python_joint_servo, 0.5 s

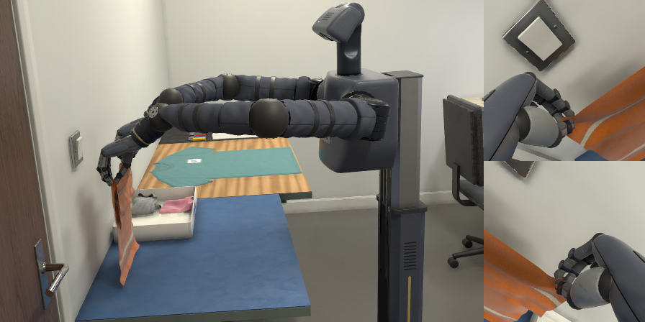R joints 97 20 -93 75 51 -66 68, 724 -62 311, 23 -1 -97, 97 -3 23, 0, tips 15 43 122, 22 56 125, 4 55 124, -12 52 122, -28 54 109. L joints 102 32 -102 75 67 -46 47, 743 156 312, 23 -4 -97, -96 16 -24, 0, tips 15 -42 123, 21 -55 126, 4 -54 125, -13 -49 121, -27 -51 109. Torso joints 737. Base. Camera 552 1682 748, -10 -96 -26, -99 12 -6
right.servo_j([1.687, 0.342, -1.629, 1.317, 0.891, -1.154, 1.181])
right.gripper.move(0.000)
right.move_thumb(0.015, 0.043, 0.122)
right.move_index(0.022, 0.056, 0.125)
right.move_middle(0.004, 0.055, 0.124)
right.move_ring(-0.012, 0.052, 0.122)
right.move_little(-0.028, 0.054, 0.109)
left.servo_j([1.773, 0.566, -1.785, 1.313, 1.162, -0.807, 0.820])
left.gripper.move(0.000)
left.move_thumb(0.015, -0.042, 0.123)
left.move_index(0.021, -0.055, 0.126)
left.move_middle(0.004, -0.054, 0.125)
left.move_ring(-0.013, -0.049, 0.121)
left.move_little(-0.027, -0.051, 0.109)
torso.move(0.737)
base.move(0.000, 0.000, 0.000)

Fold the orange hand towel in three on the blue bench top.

right.servo_j([1.681, 0.326, -1.627, 1.274, 0.885, -1.134, 1.161])
right.move_thumb(0.017, 0.053, 0.118)
right.move_index(0.021, 0.048, 0.122)
right.move_middle(0.004, 0.054, 0.124)
right.move_little(-0.027, 0.054, 0.109)
left.servo_j([1.775, 0.539, -1.798, 1.262, 1.186, -0.787, 0.795])
left.move_thumb(0.017, -0.054, 0.119)
left.move_index(0.020, -0.045, 0.122)
left.move_middle(0.005, -0.051, 0.123)
left.move_little(-0.027, -0.052, 0.109)
